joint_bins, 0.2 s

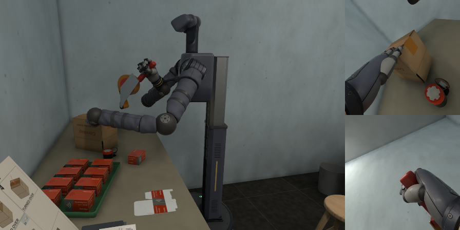R joints 48 -8 -86 114 -72 -59 118, 319 262 1280, 44 89 15, 30 -30 90, 0, tips 19 60 107, 20 40 77, 4 26 75, -8 31 75, -19 25 72. L joints 32 41 -27 81 102 -67 -68, 559 209 931, 12 -38 -92, -26 88 -40, 31, tips 56 -104 74, 27 -145 95, 4 -154 100, -18 -146 97, -40 -121 88. Torso joints 751. Base. Camera 254 1364 1320, -7 -97 -25, -100 7 1

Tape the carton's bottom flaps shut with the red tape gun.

155 142 133 172 199 88 85 0 128 128 128 128 128 128 128 128 128 128 128 128 128 128 128 128 128 128 128 128 128 128 42 128 128 128 128 128 128 128 129 129 129 129 129 128 129 129 128 128 128 128
